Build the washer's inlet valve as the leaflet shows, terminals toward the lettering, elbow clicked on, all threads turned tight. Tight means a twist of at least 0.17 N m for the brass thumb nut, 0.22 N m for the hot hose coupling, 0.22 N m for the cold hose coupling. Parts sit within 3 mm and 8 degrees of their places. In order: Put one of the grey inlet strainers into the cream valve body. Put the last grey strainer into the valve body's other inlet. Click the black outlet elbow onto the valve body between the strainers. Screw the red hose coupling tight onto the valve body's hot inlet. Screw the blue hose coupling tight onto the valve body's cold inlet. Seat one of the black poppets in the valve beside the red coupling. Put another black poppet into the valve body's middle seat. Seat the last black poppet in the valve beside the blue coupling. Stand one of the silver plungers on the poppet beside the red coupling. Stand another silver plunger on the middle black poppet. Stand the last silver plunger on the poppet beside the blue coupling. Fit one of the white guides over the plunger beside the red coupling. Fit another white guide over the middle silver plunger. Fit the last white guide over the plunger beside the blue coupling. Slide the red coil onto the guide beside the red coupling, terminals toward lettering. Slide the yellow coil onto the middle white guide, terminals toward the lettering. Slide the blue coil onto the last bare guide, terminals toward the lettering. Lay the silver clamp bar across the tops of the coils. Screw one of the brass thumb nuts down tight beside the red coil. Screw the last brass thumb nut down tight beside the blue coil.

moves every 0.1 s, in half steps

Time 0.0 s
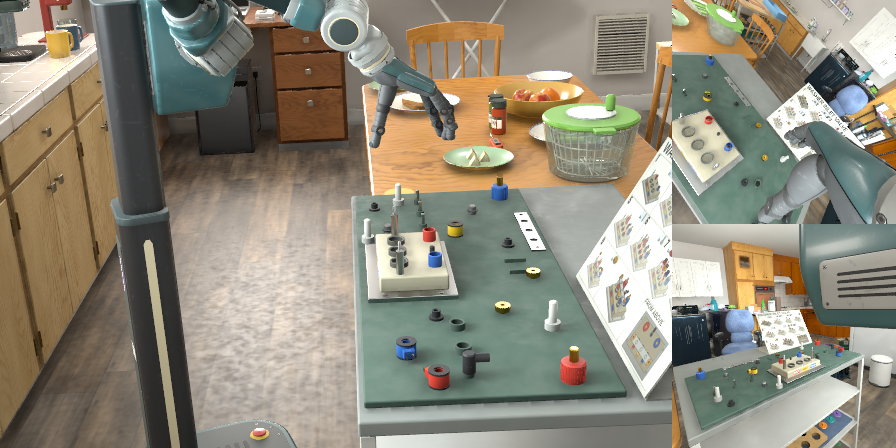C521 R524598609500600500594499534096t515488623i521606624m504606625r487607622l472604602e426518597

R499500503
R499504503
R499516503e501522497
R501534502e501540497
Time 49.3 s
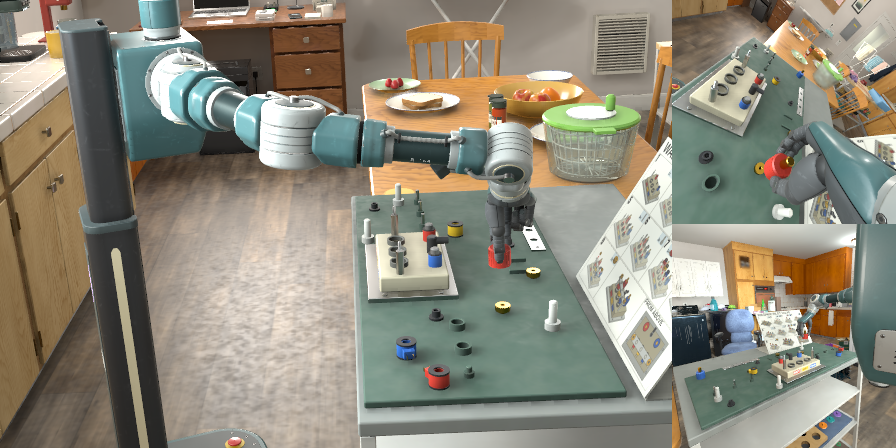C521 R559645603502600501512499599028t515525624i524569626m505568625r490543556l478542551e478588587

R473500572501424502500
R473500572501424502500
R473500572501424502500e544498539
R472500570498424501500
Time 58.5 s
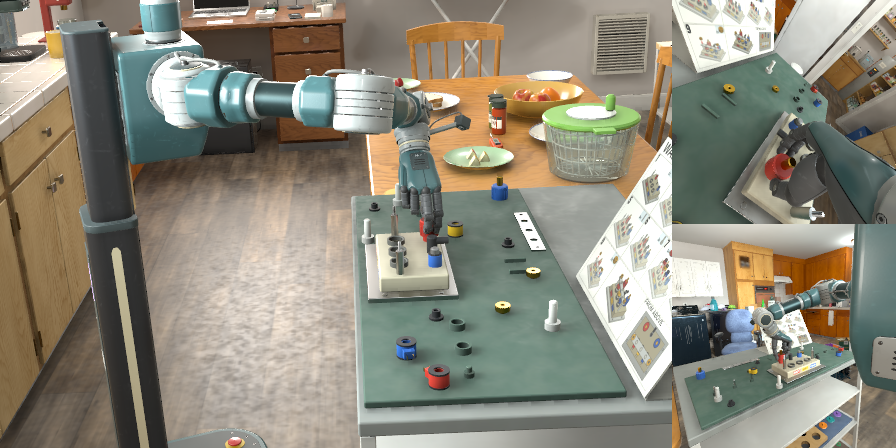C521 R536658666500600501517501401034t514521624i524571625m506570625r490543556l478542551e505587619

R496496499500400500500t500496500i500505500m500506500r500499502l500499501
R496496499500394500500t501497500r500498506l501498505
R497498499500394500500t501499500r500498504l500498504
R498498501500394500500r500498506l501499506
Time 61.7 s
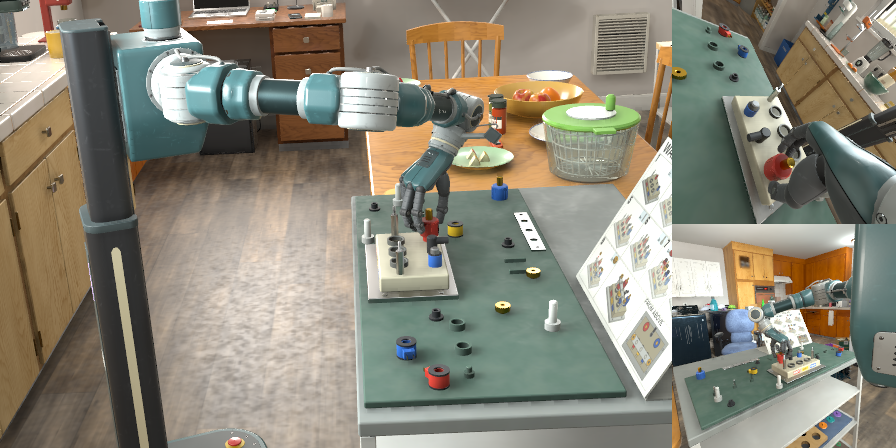C521 R536658666500600502423501436042t515518624i524575625m506575625r490540566l478539559e508587623

hold
Rt500501500
Rt500505500i500496500m500496500
hold
Rt500505500i500496500m500496500
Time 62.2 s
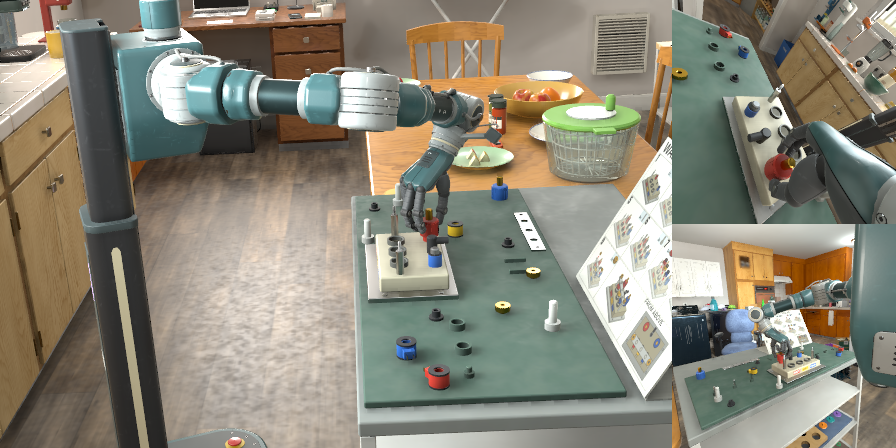C521 R536658666500600501423501436036t515521624i524572625m506573625r490540566l478539559e508587623

Rt500504500i500496500m500496500
R498498501500506500500t500499500i500496500m500496500
R498498501500542500500t500499500i500496500m500496500
R498500501499582498500t500501500i499500500m501500500
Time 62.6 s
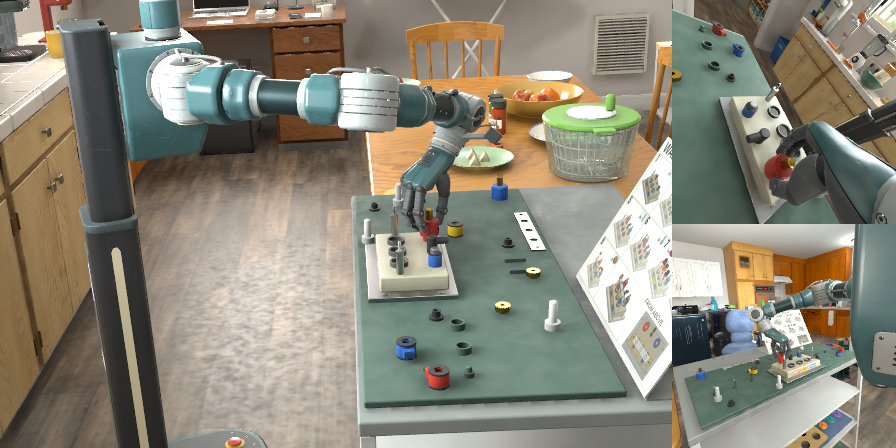C521 R536658666500600501416501445032t515522625i524569625m506569625r490540566l478539559e507588623

R498500501500604500500t501511498i499497499m500497499r500500499l501500499
R498500501500608500500t502519495i499493498m500493497r500500497l501500497
R498500501500606500500i499492498m499491497
R498498501502606499500t502518495i499491498m499490497r500500497
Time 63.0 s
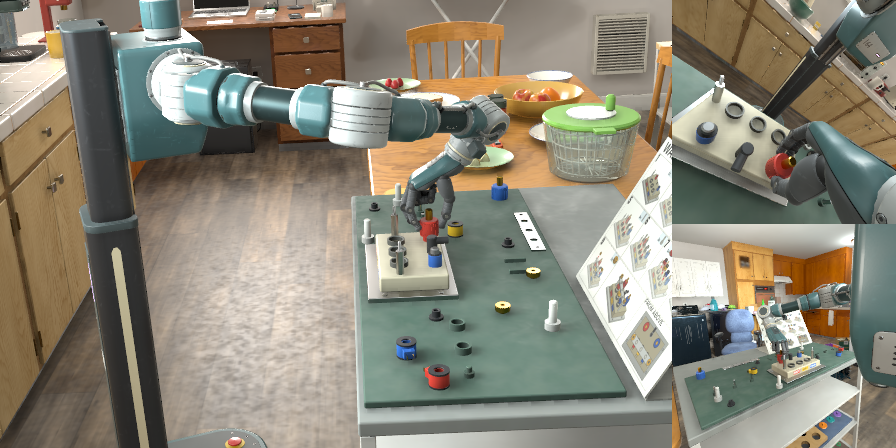C521 R537658666501600500402501518028t514526624i524568625m506570625r490540564l479539557e503591614

R498498501502606499500t502519495i498490498m499489497r500500497l500500498e462468435
R498498501502608499500t502513497i499493498m500492497l500500498
R498498501500608500500t502516496i498492498m500491497r500500497l500500498e444482427
R499498498500606500500t502518495i498490497m500490496r500500497l500501498
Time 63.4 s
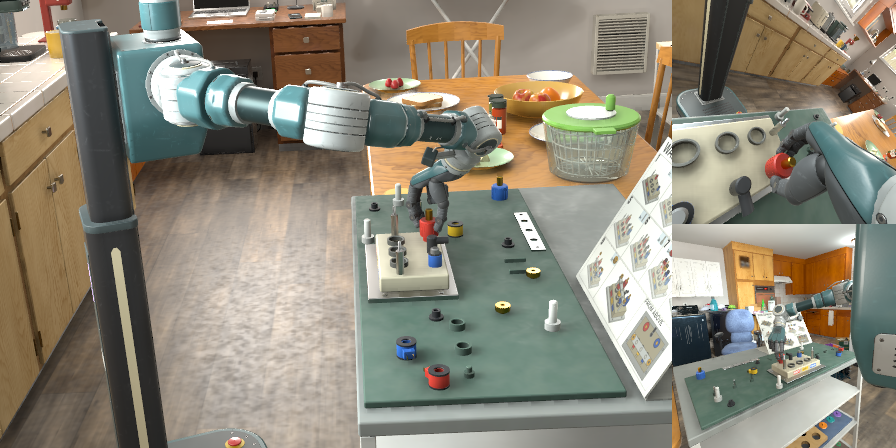C521 R537658666500600501442500582028t515526624i524568625m506569625r490540561l479540555e493587600

R499498498499606498500t502520494i498489497m500489496l500501498
R497498499501606497500r500501498l500501498
R497498499501594497500t501520494r500501498l500501498
R499498498499582498500
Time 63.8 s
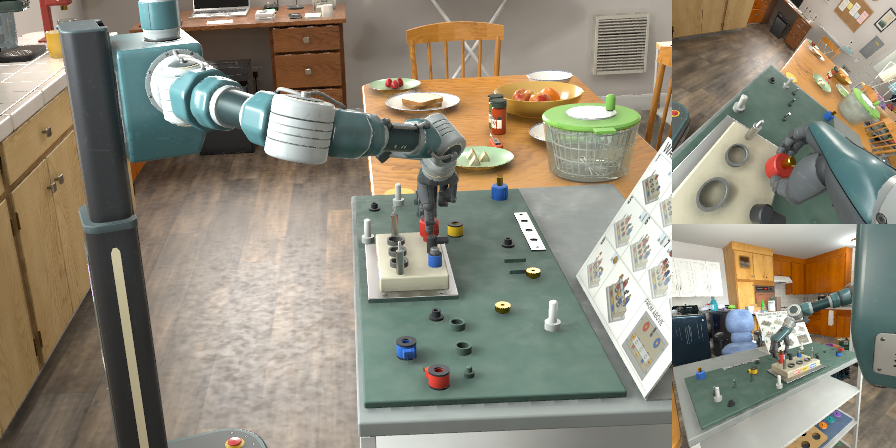C521 R537658666500600501512499599028t515526624i524569625m506569625r490541558l478541552e480587588

R499500498499576498500
R497498499499572498500r499501499
R497498499499568498500
R497500499499568498500
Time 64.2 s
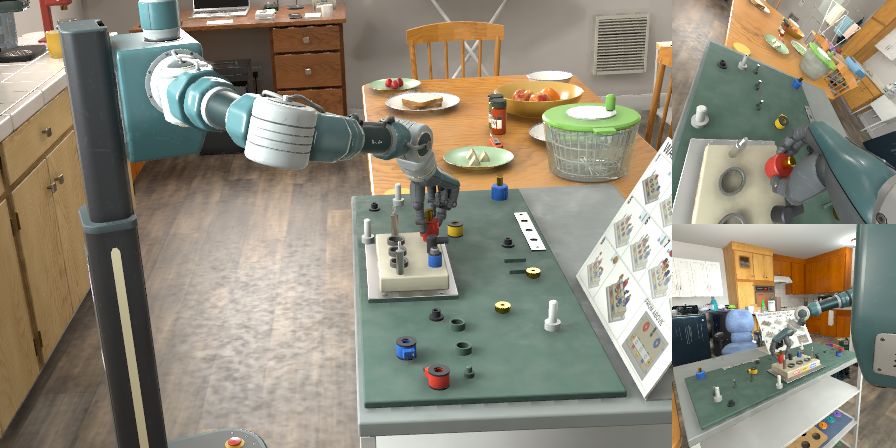C521 R536658666500600501560499580028t515526624i524569625m506569625r490541556l478541551e474587584

R497500499497568499500r500502499
R497498499498570501500e510498505
R497498499498574501500
R497500499497582499500t500517495i499490497m500490496
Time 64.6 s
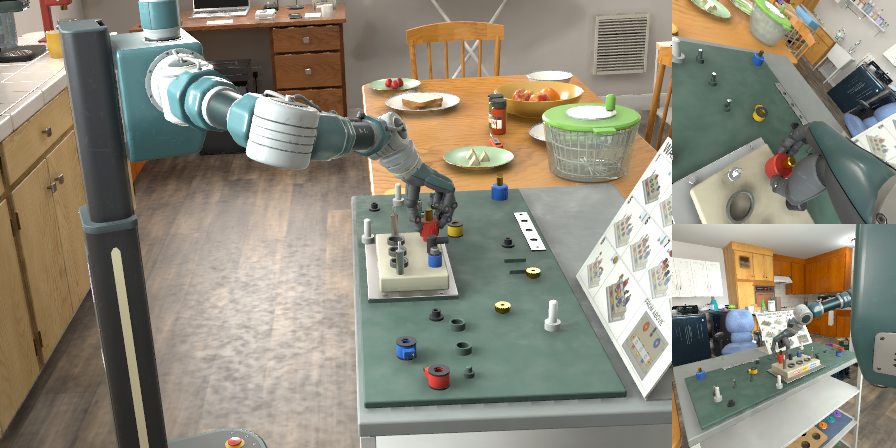C521 R536658666499600501591500541028t515526624i524569625m506569625r490543556l478541551e475587585

R497500499497592499500t500520494i498489497m500489496
R497498499497600499500
R497498499498606501500
R497498499498608501500t500518495m499490497
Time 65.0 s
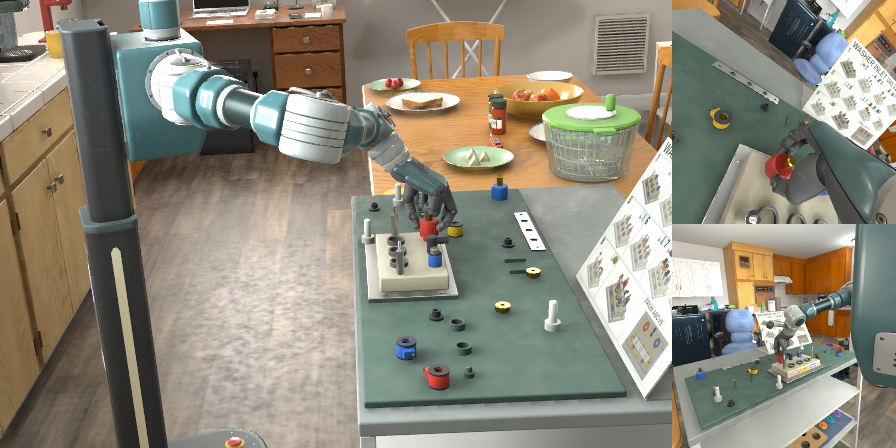C521 R536658666500600501596500473028t515526624i524569625m507569625r490543556l478541551e488589595

R497498499498608501500t500519495
R497498499498608501500t500517495i499491498m500492497e567486584
R497498499498608501500t499515496i499493498m500493497
R497498499498606501500e542502568
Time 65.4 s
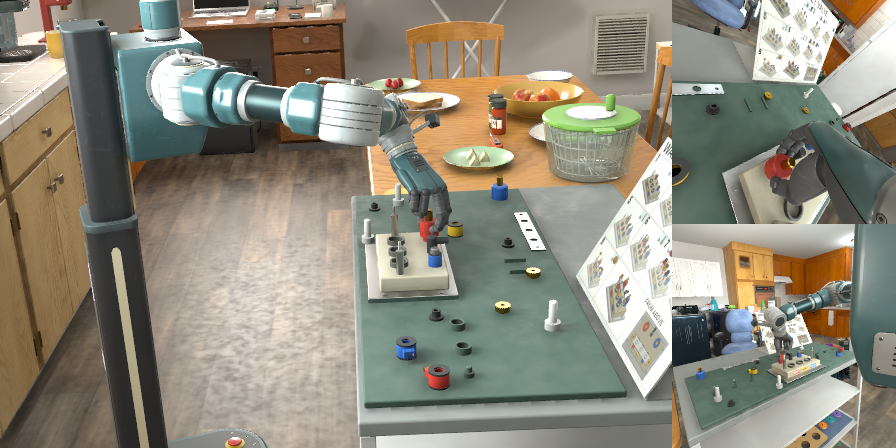C521 R536658666500600501549501413028t514525624i524567625m507568625r490543556l478541551e501589611

R496500499498604501500t501519495i498492498e534492560
R496498499498572501500t502521494i498491498m500491497
R496498499498532501500t502522494e510488516
R496498499
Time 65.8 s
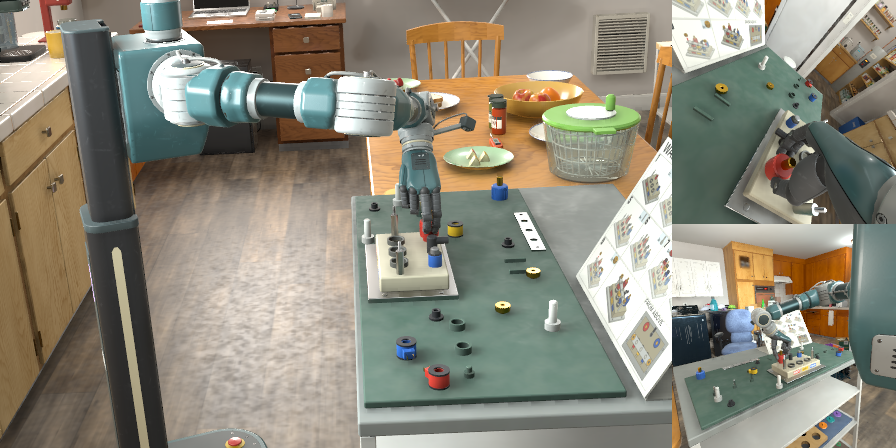C521 R536658666500600501500501400028t514525624i524567625m507568625r490543556l478541551e506587619

hold
Rt502519495i499492498m499492497
Rt501508498i500497499m500497499
Rt500499500i500501500m500501500e497490499
Rt500499500e498484501
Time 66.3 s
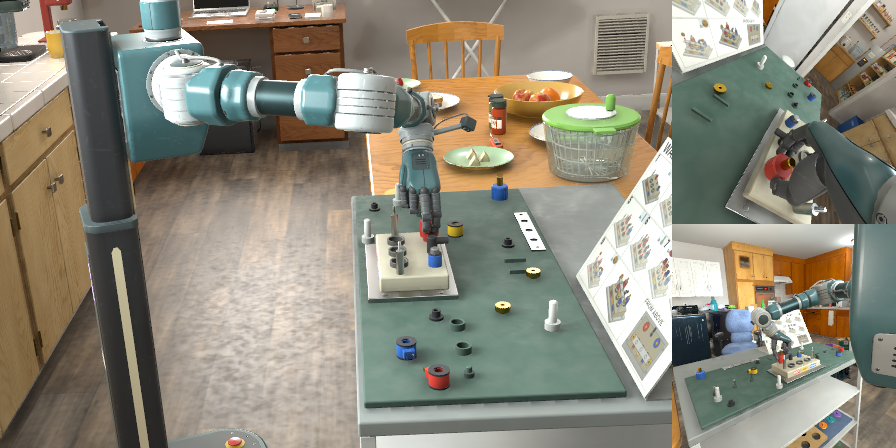C521 R536658666500600501499501400031t514523624i524568625m507569625r490543556l478541551e506587620

R496498499502496499500t500499500i499502500m500502500e501484502
R496500501502464499500t499499500i500502500m500503500e492480490
R498500501500424500500t499496500i500505500m500505500
R497498499500400500500t500496500i500505500m500505500r500499502l500499504
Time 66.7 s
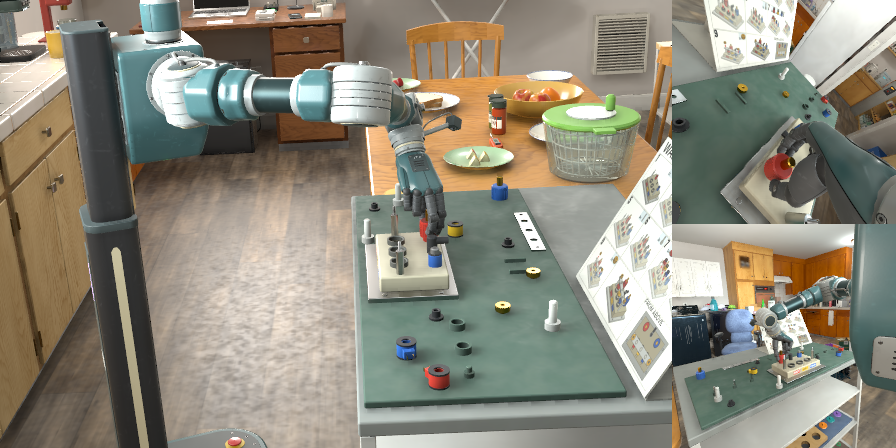C521 R536658666500600501534501406038t514520624i524572625m507573625r490543556l478541551e505583617

R497496499500394500500r500498506l500499503
R496500501499392498500t501499500r500498504l501498506
R499498503501392497500r500498506l501499504
R498498501502392499500i500501500r500499505l501499504e426504414
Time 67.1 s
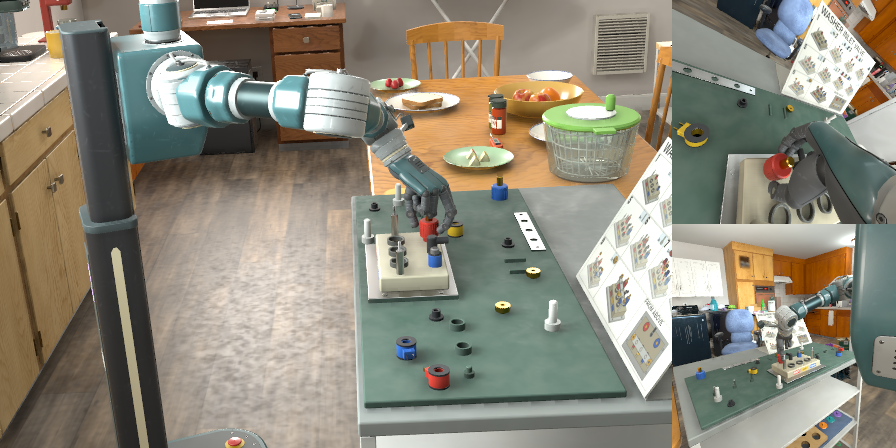C521 R536658666500600501590501457042t515518624i524575625m507575625r490540562l479539557e495583603

R498498501502394499500
R498498501502396499500r500500502
R498500501502400499500r500500501l500500501
R498498501501408497500r500500501
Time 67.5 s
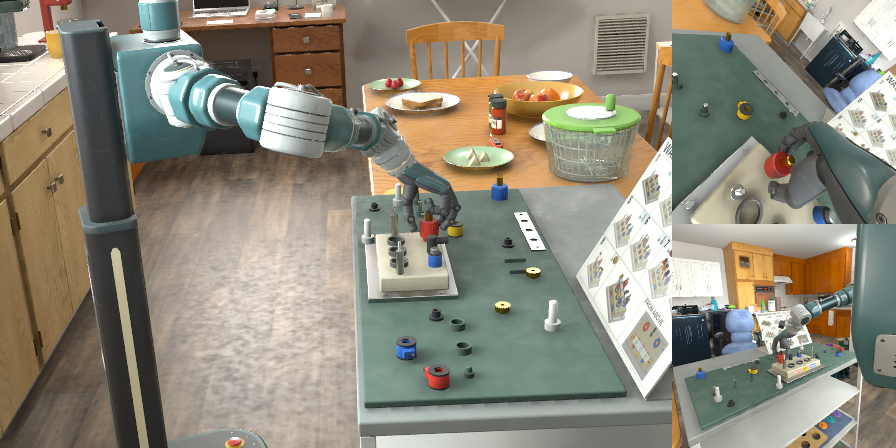C521 R536658666499600500596501529043t515518624i524575625m507575625r490540565l479539559e480584588

R500498500502420499500e459502475
R501498502502428499500
R501498502502434499500
R500500500502436499500
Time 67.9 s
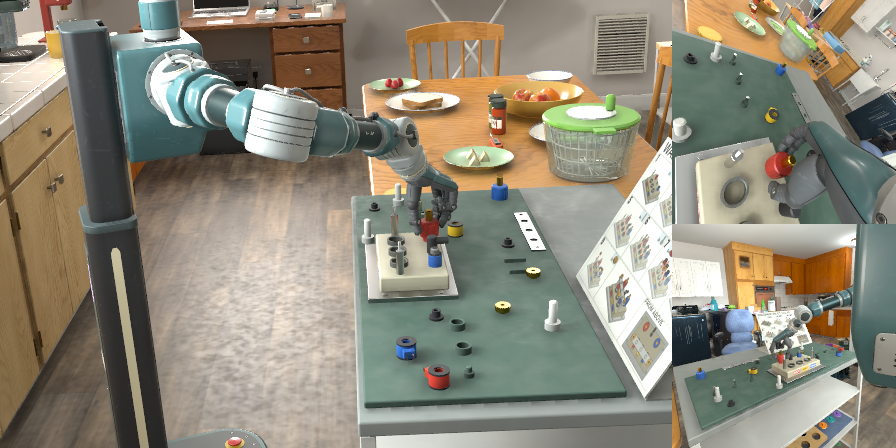C521 R536658666500600500569500572043t515518624i524575625m507575625r490540566l479539560e474584584

R500498500502438499500
R501498502502436499500e510510505
R499498503500430500500
R499498503500426500500
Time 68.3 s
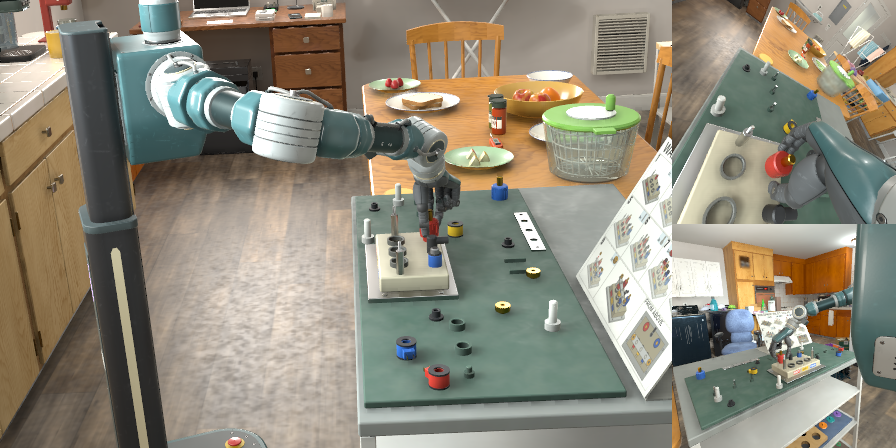C521 R537658665500600500528500596043t515518624i524575625m507575625r490540566l479539560e477586586

R499496503502418499500
R497498503500406500500
R497498503500398500500
R498498505500394500500e568504565
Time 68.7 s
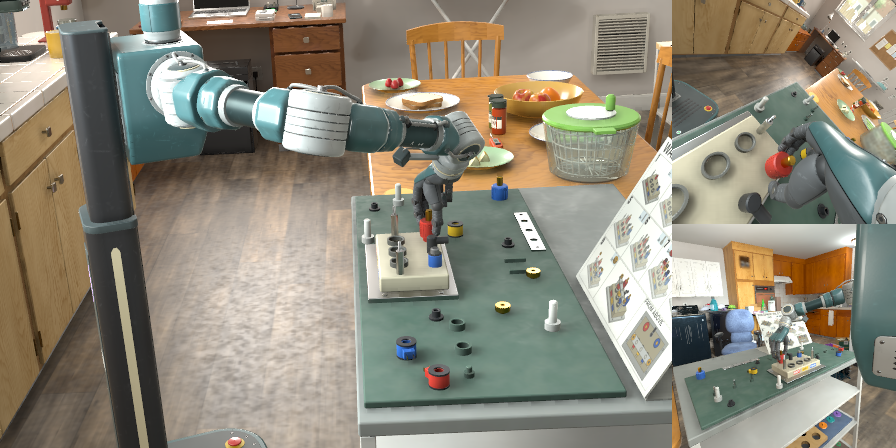C521 R537658666501600501462500593043t515518624i524575625m507575625r490540566l479539560e487587594

R497500503500392500500
R497500503500392500500e563498581
R496500501498392501500
R496496501497392499500
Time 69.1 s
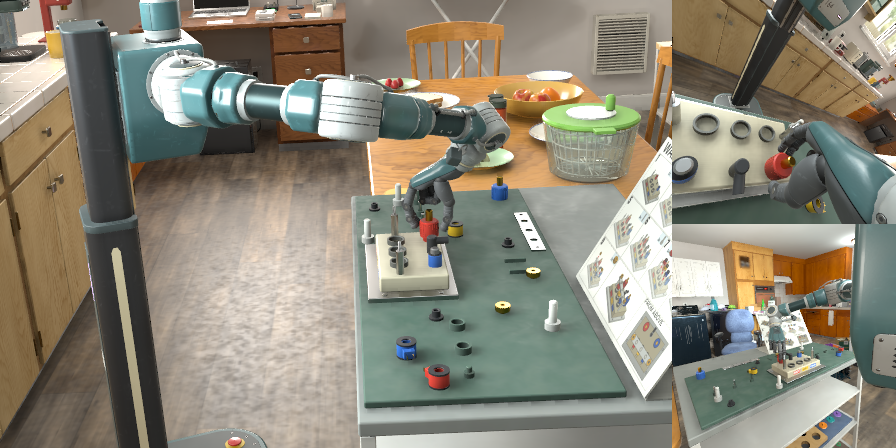C521 R537658666500600502408500540043t515518624i524575625m507575625r490540566l479539560e500587609

R496498501497392499500e540494570
R498500501497392499500
R497500499497392499500
R496500499497392499500e516486539
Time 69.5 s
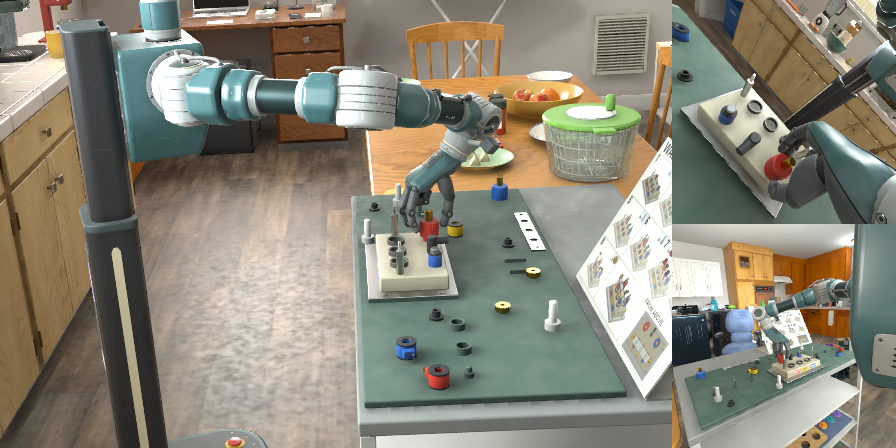C521 R536658666500600502407501464043t515518624i524575625m507575625r490540566l479539560e507586621

R497498499497408497500
R498496501497448497500
R498498501
hold
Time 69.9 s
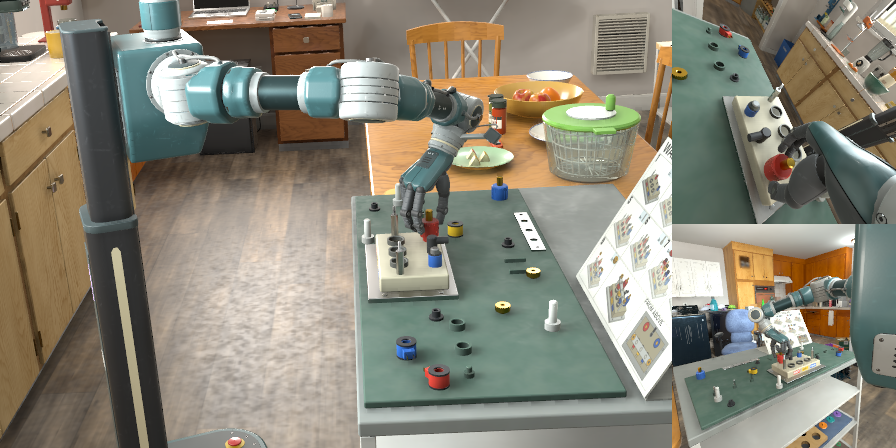C521 R536658666500600501423501436043t515518624i524575625m507575625r490540566l479539560e508583624

hold
R498500501500500500500t500505500i500496500m500496500
hold
Rt500505500i500496500m500495500
Rt500504500i500496500m500495500
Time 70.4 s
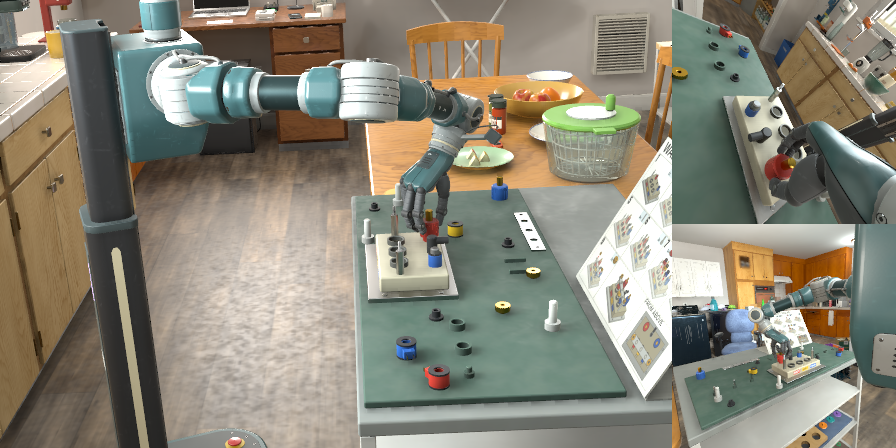C521 R536658666500600501423501436034t515522624i524572625m507571625r490540566l479539560e508584625

Rt500499500i500496500
R498498501500506500500i500496500m500498500
R498498501500542500500i500496500m500501500
R498498501500582500500t500505499i500499500m500498499e494512483
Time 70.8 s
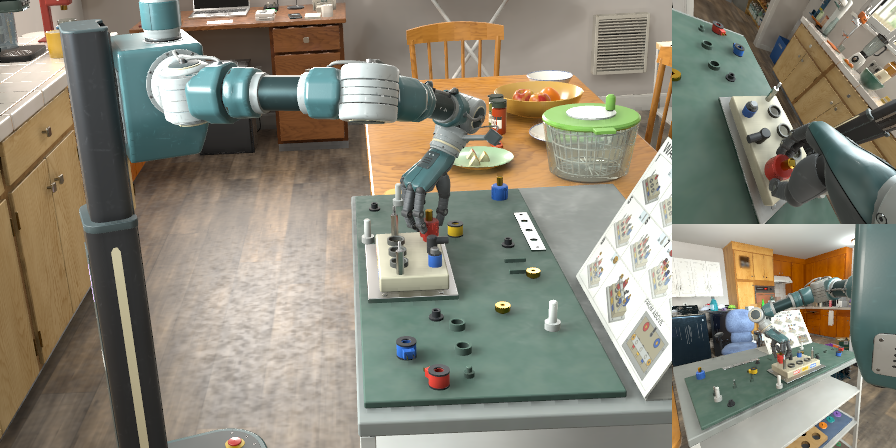C521 R536658666500600501416501445033t515521624i524568625m507570625r490540566l479539560e508584624

R498500501500604500500t501514497i499496499m499493498r500500498l500500498
R499500503500606500500t502522495i499492498m499489497r500500497l501500497
R499498503500606500500t502515497i499493498m499492498
R498498501500606500500m500492497r500500497l501501497
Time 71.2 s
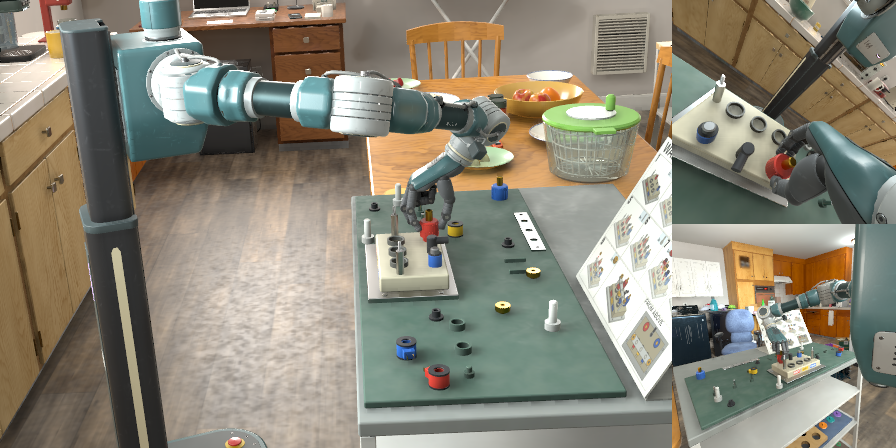C521 R537658666500600501402500518028t515525624i524568625m506569625r490540563l479539557e504587615

R498500501501608497500t501513497i498492498r500500497
R498500501501608497500t501515496i498491498m500490497l500500498
R500498500502606499500t501518495i498490497r500500497l500500498
R500500500500606500500t501520494i498489497m500489496l500500498
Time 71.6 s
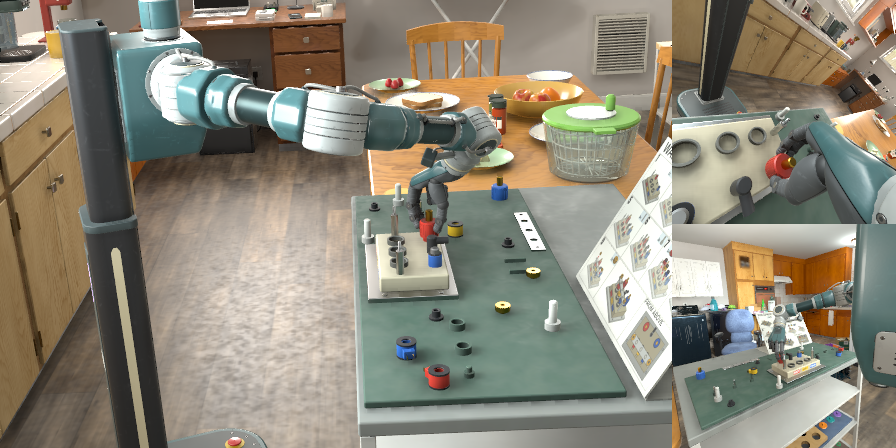C521 R537658666500600501442500582028t516525624i524568625m506569625r490540560l479540555e493589600

R499500498499606498500m500488496r500501497l500501498
R499500498501606497500l500501498
R499498498501596497500
R499500498499584498500t500519495r500501499l500501499
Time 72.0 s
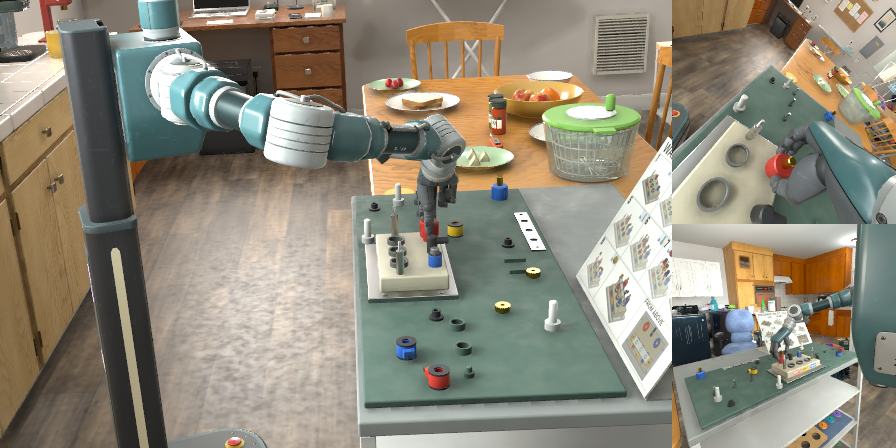C521 R536658666500600501512499599028t516526624i524568625m507569625r490541557l478541552e479589588

R499500498499576498500
R499500498499570498500
R497500499499568498500r499501499l500501499
R497500499497566499500
